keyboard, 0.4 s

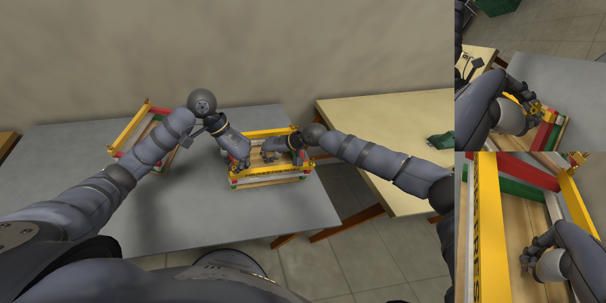R 167 596 391, 0 100 1, -90 -1 44, 0, tips 15 42 124, 23 50 125, 7 49 125, -10 42 56, -22 42 51. L 23 470 285, 0 100 1, -88 0 48, 8, tips 15 -33 125, 23 -56 126, 6 -56 126, -10 -42 58, -21 -41 52. Base. Camera 624, 0 81 59, 100 0 0

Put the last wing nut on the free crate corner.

L> f1 w1 x8 thumb 0 1 0 middle 0 1 0
